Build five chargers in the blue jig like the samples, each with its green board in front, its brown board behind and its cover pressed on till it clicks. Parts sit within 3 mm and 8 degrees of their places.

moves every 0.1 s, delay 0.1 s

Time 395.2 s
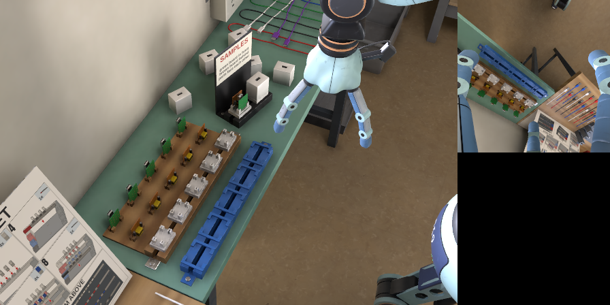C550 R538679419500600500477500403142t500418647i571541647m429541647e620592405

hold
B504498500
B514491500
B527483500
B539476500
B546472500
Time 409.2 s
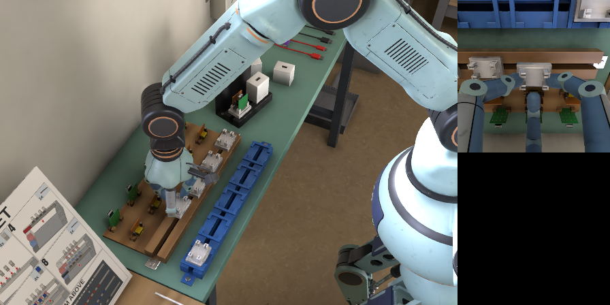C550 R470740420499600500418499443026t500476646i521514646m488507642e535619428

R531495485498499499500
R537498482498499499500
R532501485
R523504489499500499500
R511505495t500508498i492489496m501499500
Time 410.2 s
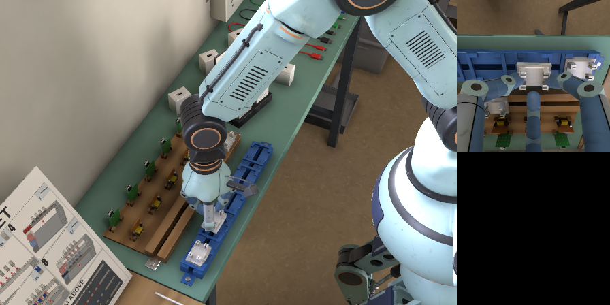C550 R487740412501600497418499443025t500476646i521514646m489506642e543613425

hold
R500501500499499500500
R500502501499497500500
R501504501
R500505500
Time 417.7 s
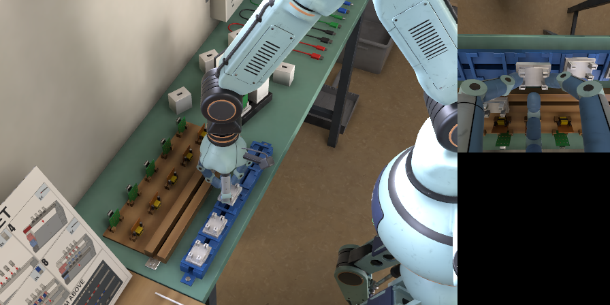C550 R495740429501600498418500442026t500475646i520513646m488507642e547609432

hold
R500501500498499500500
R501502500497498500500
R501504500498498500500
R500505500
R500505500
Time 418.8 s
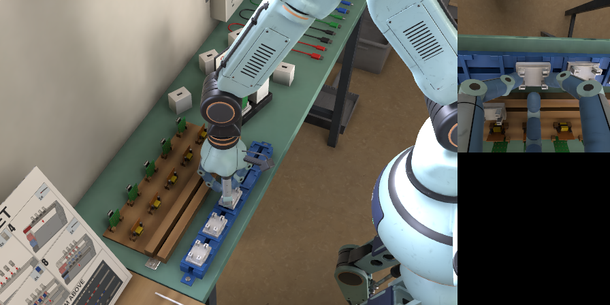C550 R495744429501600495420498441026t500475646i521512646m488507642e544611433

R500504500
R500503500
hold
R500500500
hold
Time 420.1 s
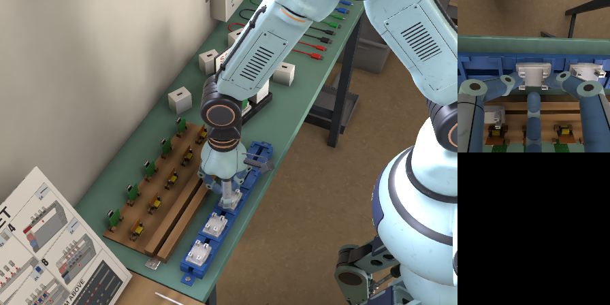C550 R495745429501600495420498441026t500475646i520513646m488507642e544612433

Rt500495500i504501500m495503501
Rt500493500i506502500m490506502
Rt500493500i507502500m489506503
Rt500498501i504501500m491505503
R500500500i501500500m494503502
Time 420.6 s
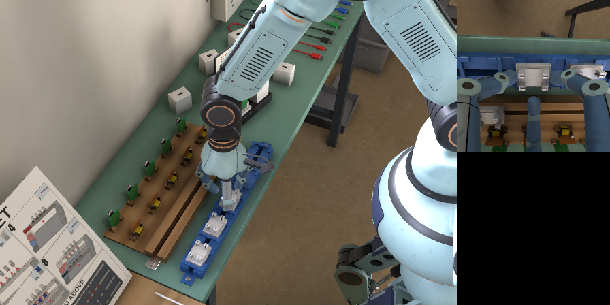C550 R495746429501600495420498441044t500467646i527516646m479512644e543612433

Rm496502501
R500498500
R500495500
R500490500
R500486500t500498500i502501501m498502501
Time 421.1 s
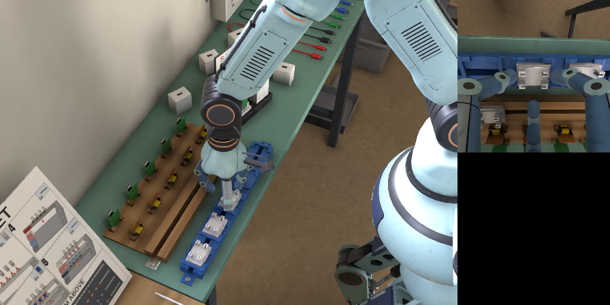C550 R495745429501600495420498441049t500467647i528516646m472516646e544611433

R497487507
R493491515501501500500i501501500m498501500
R489495526
R485497535502501501500
R483498540502501501500
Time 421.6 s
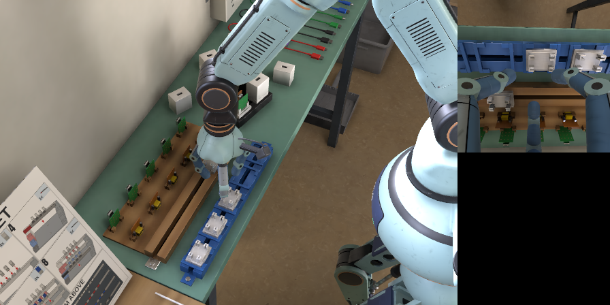C550 R492739437501600496419498442053t500465647i529517647m470517646e546610437

R484499539502502501500
R487502532
R491504522502501500500
R495506512
R498506503
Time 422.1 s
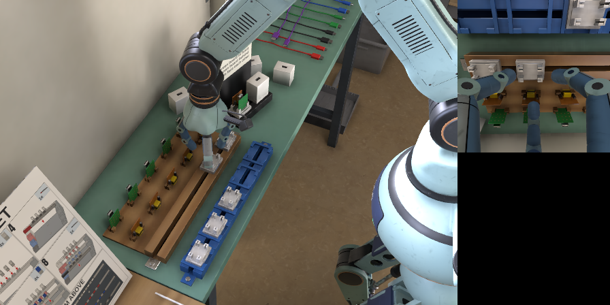C550 R485740453500600499418499443053t500465647i529517647m470517646e542614443

R500504500501500501500
hold
R500500500
hold
hold
R500503500
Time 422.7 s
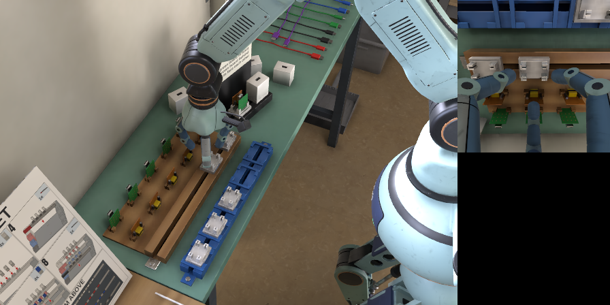C550 R485741454499600499418499443053t500465647i529517647m470517646e542614443

R499507500500499499500
R499509500
R499509500500500500500t500504500i497498500m503499500
R500507500t500506500i496497500m509495500
R500504500t500506500i496497500m505497500
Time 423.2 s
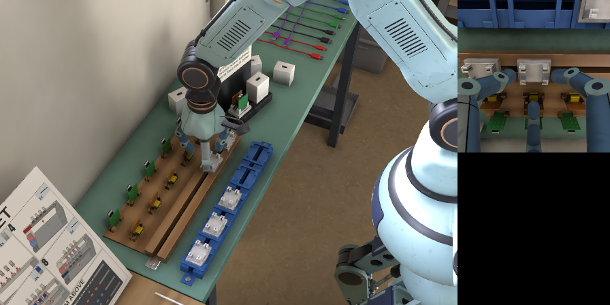C550 R484745454500600499418500443049t500468647i528516647m472517646e539617443

R500502500t500506500i496498500m504497500
Ri496498500m503498500
Rt500502499i498499499m502499499
Rt500504498i494496498m505497498
Rt500508497i491494496m508495496
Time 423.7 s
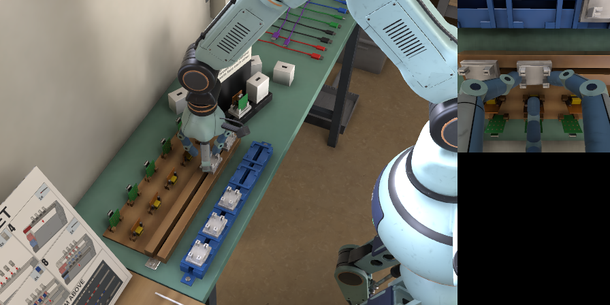C550 R484746454500600499418500443037t500474647i524515647m478512646e539617443

Rt500509497i490493496m509495497
Rt500509497i491492496
R500497500i492491496m504498499
R500494500i491490496
R500489500t500508497
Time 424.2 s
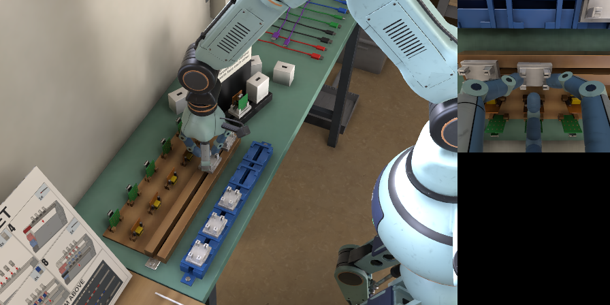C550 R484745454500600499418500443027t500476646i521515646m488507642e540616443

R501485500
R508486497
R518490492499500499500
R529494486i493489496m501499500
R537497482499499499500
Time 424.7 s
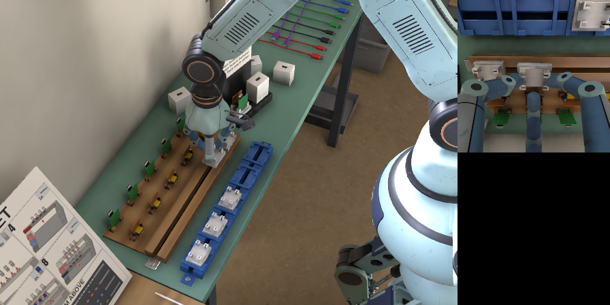C550 R488739452500600499418500443026t500476646i520515646m488507642e544612442

R533500484498499499500
R524504489
R513506494
R505505497
R501503499500500499500
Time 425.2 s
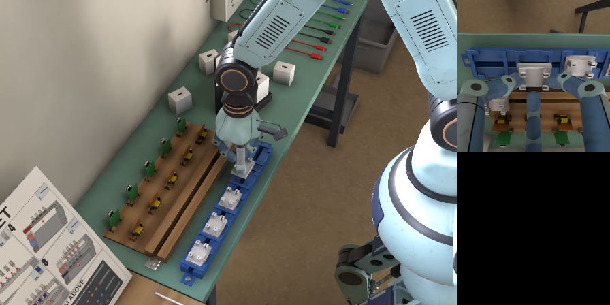C550 R503740445501600497418499442025t500476646i521514646m489506642e551607439

R500501500
Ri493488496
hold
hold
R500501500499499499500
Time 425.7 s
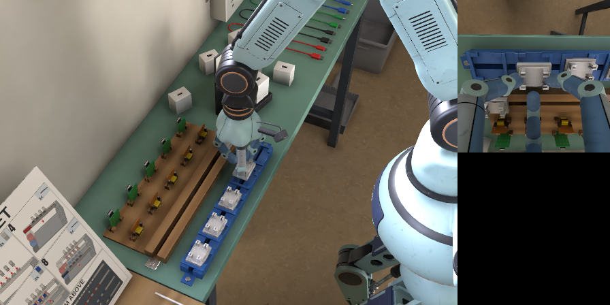C550 R503740445502600497418500442025t500476646i521513646m489506642e551607439

R501502500498499498500
R501503500
R500504500
R500505500
R500505500
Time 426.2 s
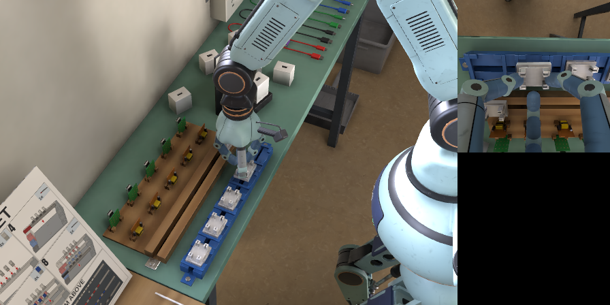C550 R503742445504600495419500441025t500476646i522513646m489506642e549608440

R500505500
R500506500
R500506500
R500505500
R500504500
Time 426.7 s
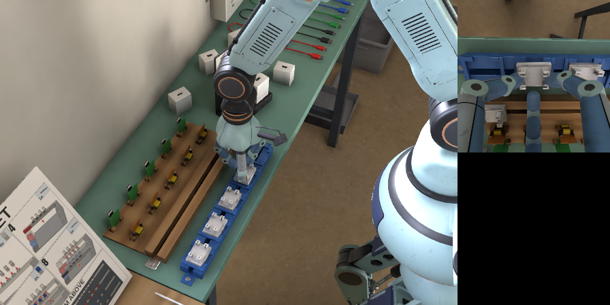C550 R503745445504600495419500442025t500476646i522513646m489506642e547610440

R500503500
hold
Rt500507498i495490496m499501500
Rt500504499i498493498m496503502
Ri498494499m495503503
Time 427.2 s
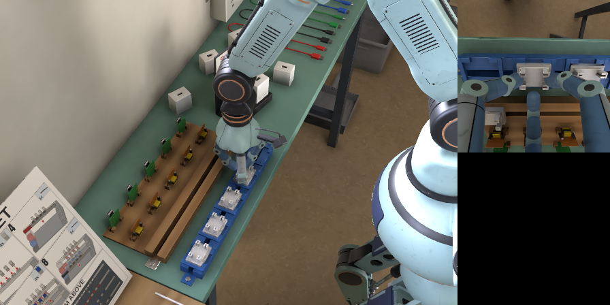C550 R503746445504600495419500442025t500476646i521513646m489506642e546610440

R500501500t500504499i498495499m496502502
Rt500502499i499498499m501500499
R500500500t500499500i500500499m503498498
Rt500497500i502501500m501500499
Rt500496500i504501500m497501500
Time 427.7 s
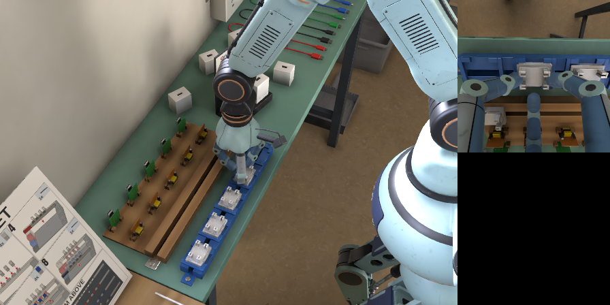C550 R503746445504600495419500442030t500474647i522515646m487508643e546610440

Rt500493500i507502500m489506502
Rt500493500i507502500m488507502
Rt500497500i504501500m490506502
Ri500499500
Rm497502501
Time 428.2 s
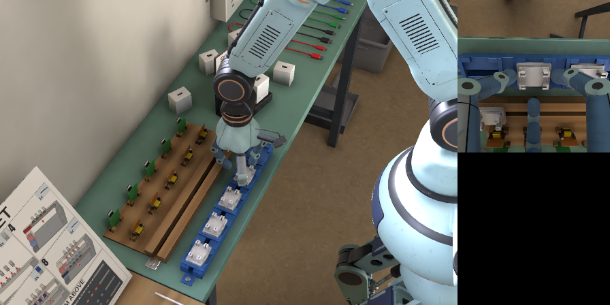C550 R503746445504600495419500442048t500467647i530517646m476514645e546610440

Rm498501501
Ri499500500
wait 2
R500497500
R500494500
R500490500
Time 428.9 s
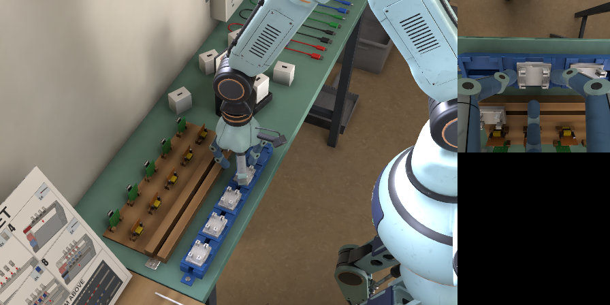C550 R503745445504600495419500442049t500467647i528516646m472516646e547610440

R500487501t500498500i502501500m498501500
R498487507
R494489515501500501500t500499500m498501500
R489493526
R485496535502501501500
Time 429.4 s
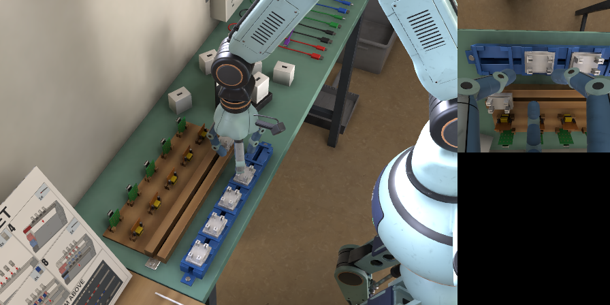C550 R500739451502600496419500442053t500465647i530517646m470517647e550608442

R483499539502501502500
R484500538502501502500
R487502531
R491504522502500501500
R495505512
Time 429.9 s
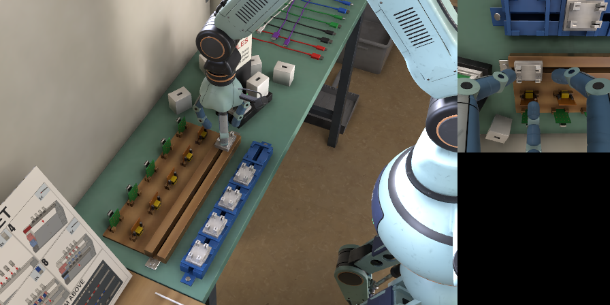C550 R493739469500600499418499443053t500465647i530517646m470517647e546612449

R498505504501500501500
R500504500
hold
hold
R500504499
R500508499500501500500
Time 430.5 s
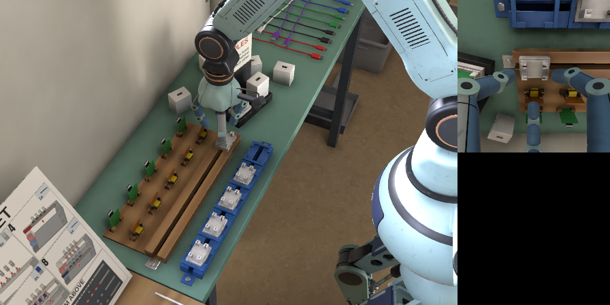C550 R492741470499600500418499443053t500465647i530517646m470517647e545613450

R500510499
R499509499t500506500i495497500m505497500
R500507500t500502500i498499500m502499500
R500504500t500505498i494496498m507496498
R500502500t500505500i496498500m504498500
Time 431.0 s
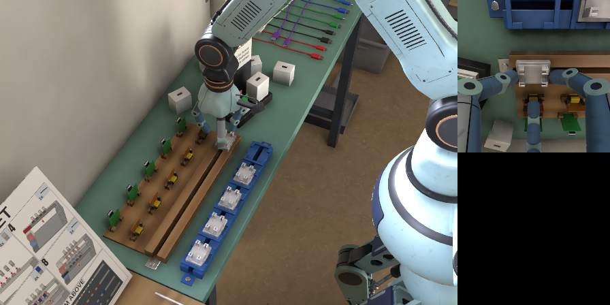C550 R492745470500600500418499443047t500469647i527516646m473516647e543615451

Rt500504501
Rt500503501i498499501m503499501
Rt500499500i500500501
Rt500503499i497498499m503498499
Rt500507498i492495497m506496497
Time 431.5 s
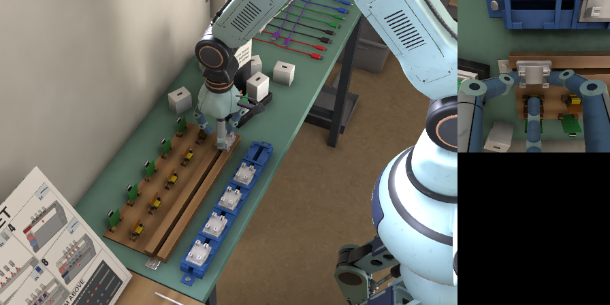C550 R492746470499600500418499443038t500473647i524515647m478513647e543615451

Rt500509497i489493496m509495496
R500497500i491493496
R500493500t500509497i491491496m506497498
R500487500i492491496m503498499
R502484499t500509497i492490496
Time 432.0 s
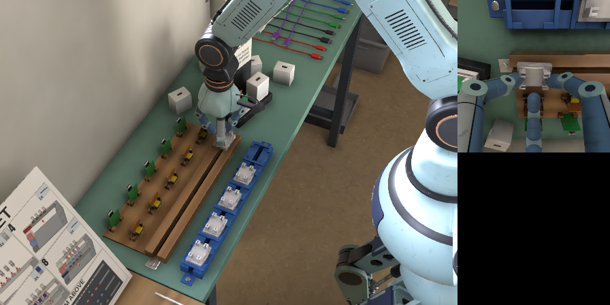C550 R492744470499600499418499443026t500476646i520515646m488507642e544614450

R510486496500500499500
R520491491
R531495485499499499500
R537498482498499499500
R532501485
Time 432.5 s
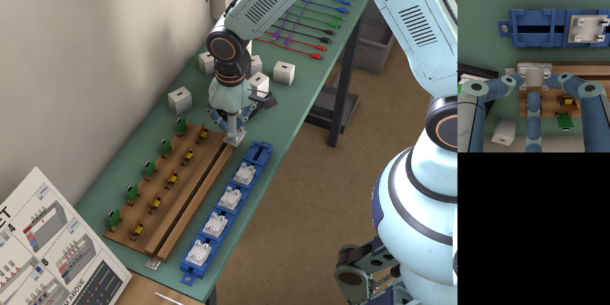C550 R500738466500600499418500443025t500477646i520515646m489507642e551608447

R522504490499500499500
R511506495
R503505498i493489496m501499500
hold
R500501500
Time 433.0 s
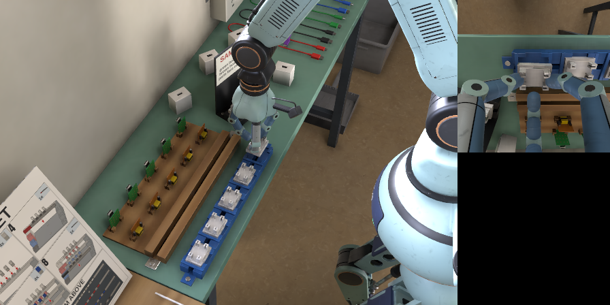C550 R510740461501600498418500443025t500477646i520514646m489506642e555606446

hold
hold
hold
R500501500500499499500
R501502501499498498500
R500503501499498498500
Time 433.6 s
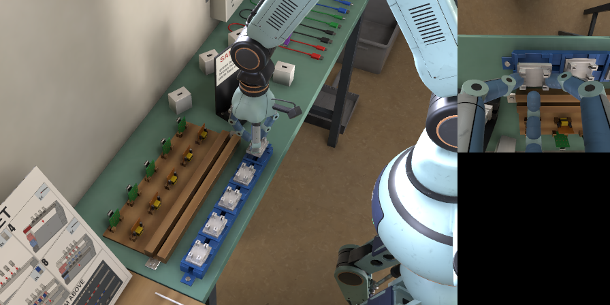C550 R511741461503600497419500442024t500477646i520514646m490506642e554606446

R500504500500499499500
R500505499t500509497i493488496
R500505500
R500505500
R500505500
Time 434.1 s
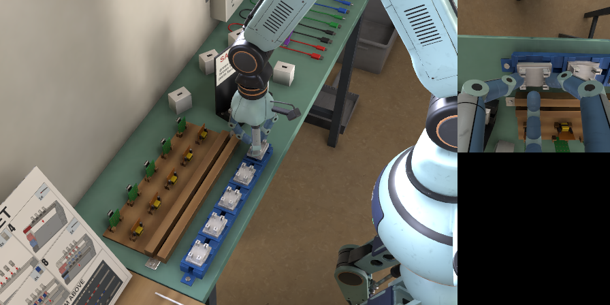C550 R511743461504600497419501441025t500477646i521514646m490506642e552608447

R500505500
R500505500
R500504500
R500503500
hold
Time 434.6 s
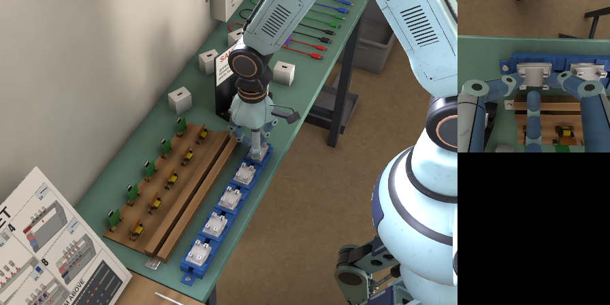C550 R511745461504600497419501441024t500477646i521513646m490506642e550609447

R501502500
hold
hold
R500500500t500507498i494493497
R500499500t500502499i498497499
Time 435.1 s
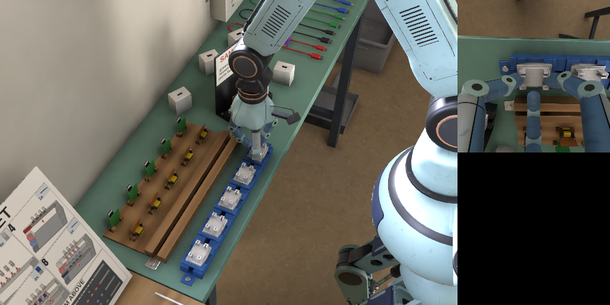C550 R511746461504600497419501441024t500477646i521514646m490506642e550609447

Rt500499500i501500500m499501500
Rt500497500i503501500m497502500
Rt500496500i504501500m495503501
Rt500492500i508503500m488507503
Rt500492499i508502500m487507503
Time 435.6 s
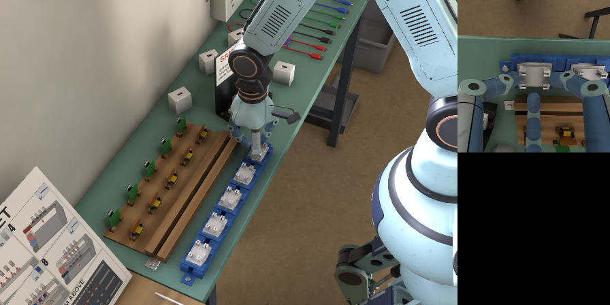C550 R511746461504600497419501441037t500470647i526516646m484509643e550609447

Rt500497500i505501500m489506503
Ri500499500
Ri498499500m496502501
R500499500
R500497500
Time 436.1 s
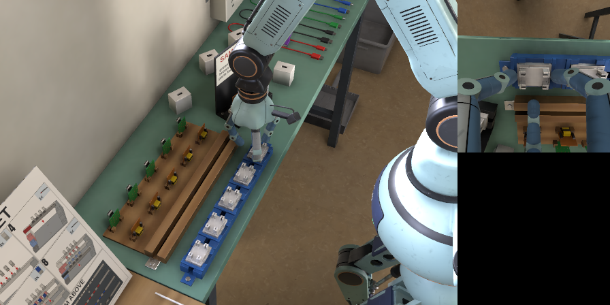C550 R511746461504600497419501441049t500467647i529517646m473515646e550609447

R500493500
R500488500
R497486498500502500500t500508500i494496500m507497500
R489491491500506500500t500512500i490494500m510495500
R479495483501510500500t500512500i490494500m510494500
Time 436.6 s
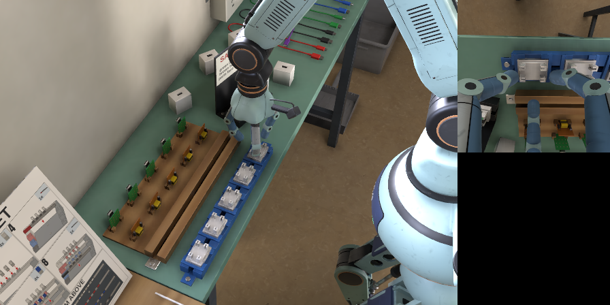C550 R510741460503600497418501443042t500472647i526515646m475514646e553607446

R471498476501514500500t500505500i494497500m504498500
R466499472501517500500t500504500i496498500m504498500
R465499471501518500500t500505498i495497498m505497498
R464499471501518501500t500501500i499499500m501499500
R464500471500518501500t500505498i493496497m506496497
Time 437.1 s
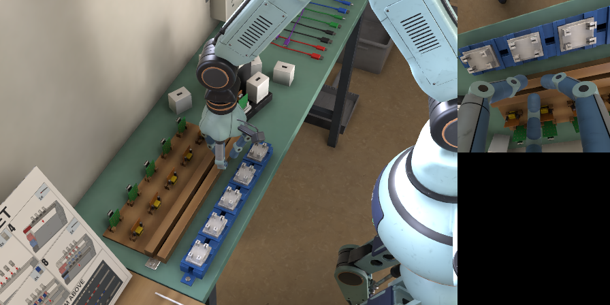C550 R491739445503600499404502472019t500483646i515509646m485509646e545611439

R465501470500518501500t500499501i501501501m499501501
R465500471500517501500t500504498i495497498m505497498
R465500471501517501500t500497501i502501502m498501502
R465501471501518501500
R465501471500518502500
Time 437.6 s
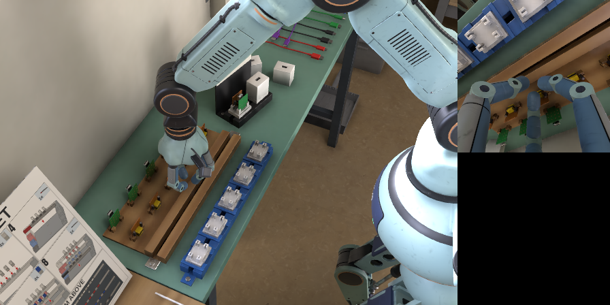C550 R472739429502600500400502505017t500483646i514508646m486508646e535619432

R465501472500517502500
R465501471500517501500
R466502471500517501500
R469503474500516501500
R476504480500513501500
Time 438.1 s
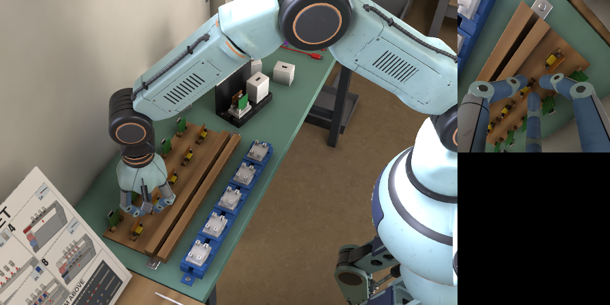C550 R455740415501600500406501533019t500482646i515509647m485509647e527628426

R484505487500508501500
R492505494500504501500
R498505499
hold
hold
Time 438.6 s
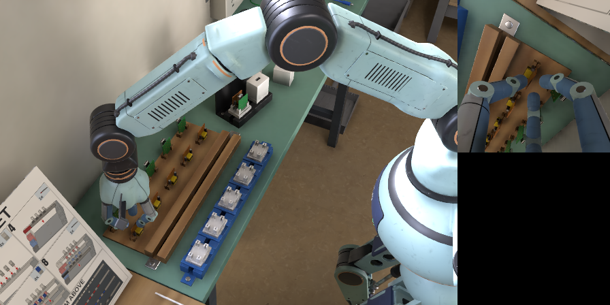C550 R449742410500600500410500543019t500482646i515509647m485509647e522635422

hold
R501503500
R501506500499499500500
R501508500
R500507500t500505500i495497500m505497500
R500506500
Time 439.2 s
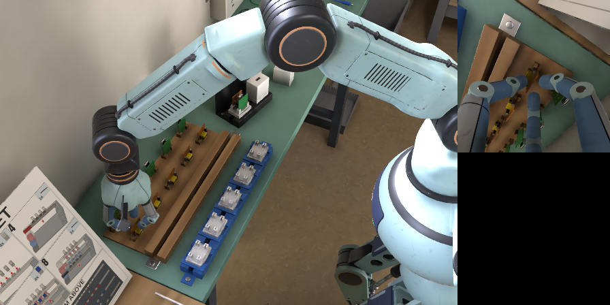C550 R450745410500600499409500543019t500482646i515509647m485509647e522636422

R500504500t500505500i495497500m505497500
Rt500501500i498499499m502499499
Rt500504498i494496496m506496496
Rt500503500i499499500m501499500
Rt500505498i494497497m506497497
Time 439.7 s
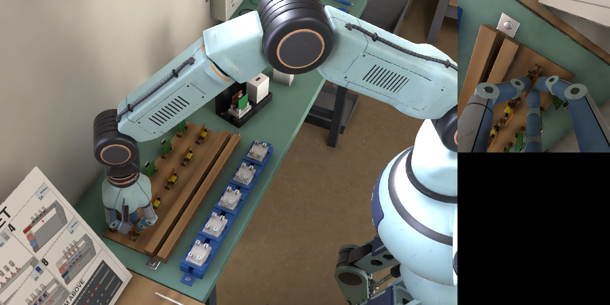C550 R450746410500600499409500543004t500488646i508504645m492504645e522636422

Rt500509495i488493493m512493493
Rt500513492i483490488m517490488
Rt500512493m515491489
R500497500m515491490
R500494500
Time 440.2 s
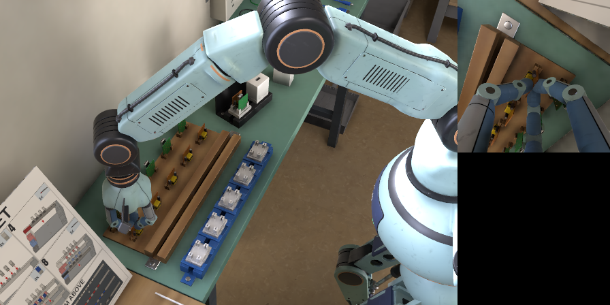C550 R450746410500600499409500543000t500491645i506503644m494503644e522636422

R500489500
R501485499
R508480496
R518477491
R532481484
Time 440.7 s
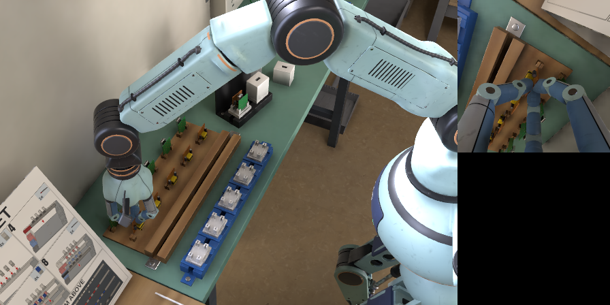C550 R454737409500600499410500543000t500491645i506503644m494503644e527629422

R543487479500500499500
R548493477
R546497478499500498500
R536501483
R525504488
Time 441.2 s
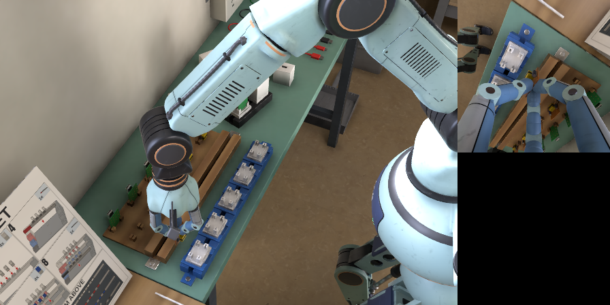C550 R477734398501600499410501543000t500491645i506503644m494503644e540616418

R512505494
R504505498
hold
hold
hold
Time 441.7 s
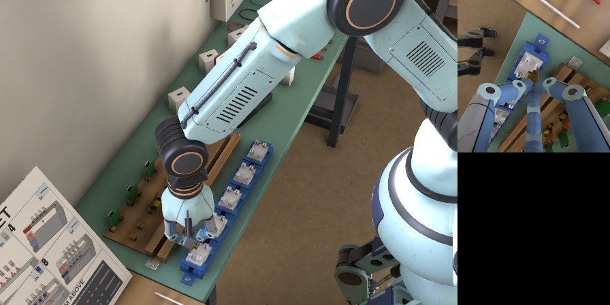C550 R480736396501600498410502543000t500491645i506503644m494503644e540615418

hold
R500501500500500499500
R500502501
R500504501
R500505500
R500505500
R500504500
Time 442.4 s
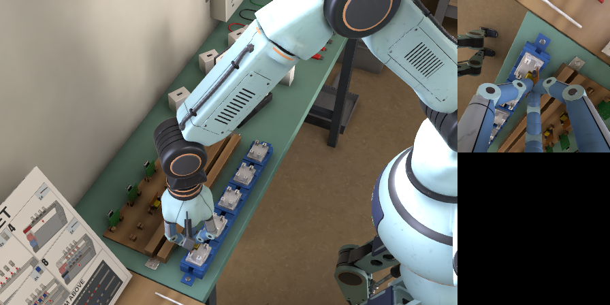C550 R480737396502600498410503543000t500491645i506503644m494503644e539616417

R500504500
R500504500t500509496i488493493m511493493
R500504500t500503499i496498498m504498498
R500503500t500499500i501501500m499501500
Rt500497500i503502500m497502500
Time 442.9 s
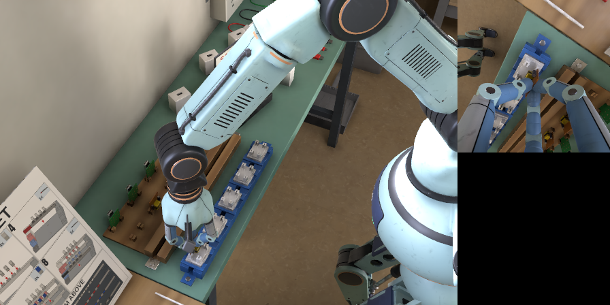C550 R480740396502600498410503543001t500490646i506504645m494504645e538617417

R500501500t500496499i504502499m496502499
Ri503501500m497501500
Rt500499500i503502501m496502501
Rt500499501i504502501m496502501
R500497500t500498501i504502501m496502501
